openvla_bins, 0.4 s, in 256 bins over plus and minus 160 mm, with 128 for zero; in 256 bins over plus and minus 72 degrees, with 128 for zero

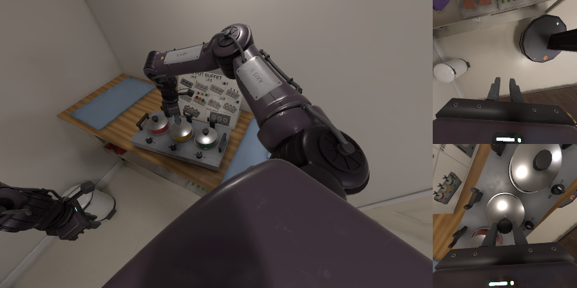R -197 -126 733, -1 57 82, 30 79 -54, 32. L -408 259 480, 0 57 82, 75 54 -37, 20. Base. Head -45 55. Camera 723, 0 -57 -82

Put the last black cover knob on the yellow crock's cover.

129 128 128 128 128 128 51 128 128 128 128 128 128 46 128 128 128 128 128
